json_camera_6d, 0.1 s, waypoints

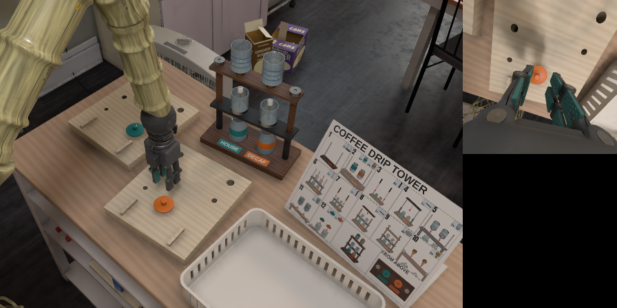R -180 64 1390, -2 67 74, 82 43 -37, 35. Base. Camera 2089, 2 -67 -75
{"arm": {"position": [-0.180, 0.064, 1.390], "rotation": [0.569, -0.607, 0.555, 0.822, 0.432, -0.370], "gripper": 0.035}, "base": [0.000, 0.000, 0.000]}

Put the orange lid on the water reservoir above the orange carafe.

{"arm": {"position": [-0.194, 0.106, 1.412], "rotation": [0.569, -0.607, 0.555, 0.822, 0.433, -0.370], "gripper": 0.035}, "base": [0.000, 0.000, 0.000]}
